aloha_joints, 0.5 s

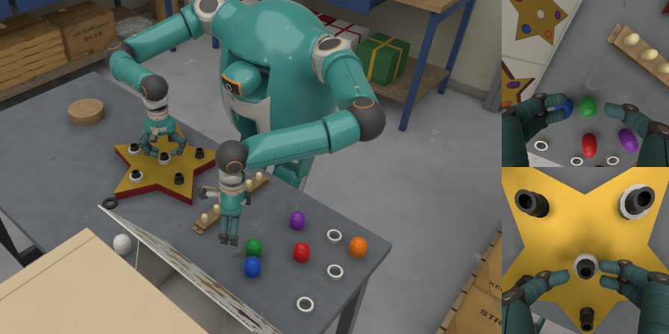R joints 72 42 -57 110 76 -100 130, 405 -85 54, 0 0 -100, 61 -79 0, 38, tips 0 -29 129, 12 25 131, -12 26 131. L joints 88 69 -80 90 -83 81 -110, 509 298 93, -1 0 -100, -86 -51 1, 48, tips 0 33 129, 12 -32 131, -12 -32 130. Torso joints 478. Base. Camera 1048 808 948, -57 -49 -66, -66 75 1
[1.544, 1.202, -1.391, 1.563, -1.447, 1.422, -1.925, 0.38, 0.000, 0.033, 0.129, 0.012, -0.032, 0.131, -0.012, -0.032, 0.130, 1.258, 0.725, -0.995, 1.914, 1.322, -1.744, 2.268, 0.30, 0.000, -0.029, 0.129, 0.012, 0.025, 0.131, -0.012, 0.026, 0.131, 0.478, 0.000, 0.000, 0.000]

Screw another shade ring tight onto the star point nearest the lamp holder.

[1.456, 1.354, -1.391, 1.352, -1.399, 1.405, -1.755, 0.38, 0.000, 0.033, 0.129, 0.012, -0.033, 0.131, -0.012, -0.033, 0.131, 1.308, 0.997, -0.907, 2.078, 1.535, -1.762, 2.158, 0.38, 0.000, -0.033, 0.129, 0.012, 0.032, 0.130, -0.012, 0.032, 0.130, 0.478, 0.000, 0.000, 0.000]
